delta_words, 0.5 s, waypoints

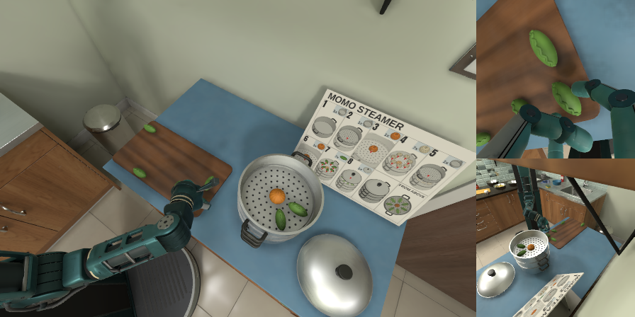R -137 690 244, 0 93 37, -2 37 -93, 45, tips 0 30 107, 27 16 152, -27 16 152. Base. Camera 739, 1 87 49, 100 -1 0

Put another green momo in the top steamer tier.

R down 14 tipaway 0 close 5t500500499i495497500m505497500 B500500500
